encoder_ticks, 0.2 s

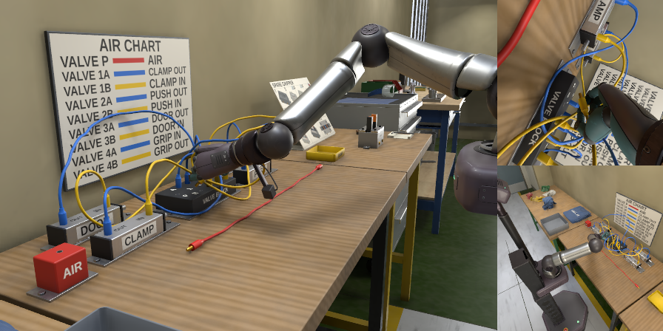R joints 23 74 57 95 21 -56 -144, 716 94 85, 70 -60 -39, 61 78 -10, 0, tips 17 41 105, 20 50 108, 6 46 63, -11 43 56, -22 42 51. Torso joints 722. Base. Camera 126 967 366, 45 -86 -24, -89 -46 -2
2313,2885,2691,3133,2287,1414,414,0,17,41,105,20,50,108,6,46,63,-11,43,56,-22,42,51,722,0,0,2048

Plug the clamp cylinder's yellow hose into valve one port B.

2313,2880,2693,3143,2290,1406,416,0,20,57,95,23,35,96,6,46,63,-10,43,55,-22,42,51,722,0,0,2048
